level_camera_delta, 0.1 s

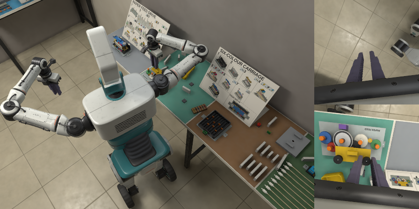R -85 1250 1183, 0 100 1, -61 0 79, 24. L -687 1213 952, 0 100 0, 98 0 -22, 19. Base. Camera 2150, -5 82 57, 100 6 0

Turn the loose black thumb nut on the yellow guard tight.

R501500499500554501476 L500500500500500500500 B500500500
